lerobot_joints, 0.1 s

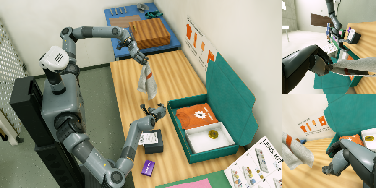R joints 36 60 -56 122 35 -25 100, 542 6 167, -6 85 -53, 100 6 -1, 45, tips 17 16 124, 26 77 125, 6 78 125, -15 78 121. L joints 63 108 -45 119 153 -44 -95, 538 221 369, 67 -25 -70, 19 97 -17, 0, tips 18 -43 121, 25 -58 125, 6 -57 124, -13 -52 121. Torso joints 633. Base. Camera 296 -936 1214, 13 71 -69, 97 -23 -6
{"right_j1.pos": 35.7, "right_j2.pos": 60.1, "right_j3.pos": -56.0, "right_j4.pos": 122.4, "right_j5.pos": 35.4, "right_j6.pos": -24.8, "right_j7.pos": 99.5, "right_grip.pos": 47, "right_thumb_x.pos": 17.0, "right_thumb_y.pos": 16.3, "right_thumb_z.pos": 123.7, "right_index_x.pos": 26.3, "right_index_y.pos": 77.5, "right_index_z.pos": 124.9, "right_middle_x.pos": 5.6, "right_middle_y.pos": 78.1, "right_middle_z.pos": 124.7, "right_ring_x.pos": -15.4, "right_ring_y.pos": 78.2, "right_ring_z.pos": 121.0, "left_j1.pos": 63.2, "left_j2.pos": 107.9, "left_j3.pos": -44.7, "left_j4.pos": 119.2, "left_j5.pos": 152.8, "left_j6.pos": -43.9, "left_j7.pos": -95.0, "left_grip.pos": 0, "left_thumb_x.pos": 18.3, "left_thumb_y.pos": -43.3, "left_thumb_z.pos": 121.4, "left_index_x.pos": 24.5, "left_index_y.pos": -58.5, "left_index_z.pos": 124.7, "left_middle_x.pos": 5.6, "left_middle_y.pos": -56.9, "left_middle_z.pos": 124.0, "left_ring_x.pos": -13.0, "left_ring_y.pos": -51.8, "left_ring_z.pos": 120.7, "t1.pos": 633.3, "forward.pos": 0.0, "left.pos": 0.0, "turn_left.pos": 0.0}

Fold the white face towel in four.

{"right_j1.pos": 35.7, "right_j2.pos": 60.1, "right_j3.pos": -56.0, "right_j4.pos": 122.4, "right_j5.pos": 35.3, "right_j6.pos": -24.8, "right_j7.pos": 99.5, "right_grip.pos": 47, "right_thumb_x.pos": 17.1, "right_thumb_y.pos": 15.5, "right_thumb_z.pos": 123.8, "right_index_x.pos": 26.4, "right_index_y.pos": 77.5, "right_index_z.pos": 124.9, "right_middle_x.pos": 5.6, "right_middle_y.pos": 78.0, "right_middle_z.pos": 124.7, "right_ring_x.pos": -15.6, "right_ring_y.pos": 78.3, "right_ring_z.pos": 120.9, "left_j1.pos": 62.0, "left_j2.pos": 110.3, "left_j3.pos": -45.0, "left_j4.pos": 121.2, "left_j5.pos": 156.2, "left_j6.pos": -39.4, "left_j7.pos": -100.3, "left_grip.pos": 0, "left_thumb_x.pos": 20.5, "left_thumb_y.pos": -65.8, "left_thumb_z.pos": 109.4, "left_index_x.pos": 23.6, "left_index_y.pos": -40.6, "left_index_z.pos": 117.4, "left_middle_x.pos": 5.6, "left_middle_y.pos": -49.8, "left_middle_z.pos": 120.2, "left_ring_x.pos": -13.1, "left_ring_y.pos": -51.8, "left_ring_z.pos": 120.7, "t1.pos": 633.3, "forward.pos": 0.0, "left.pos": 0.0, "turn_left.pos": 0.0}
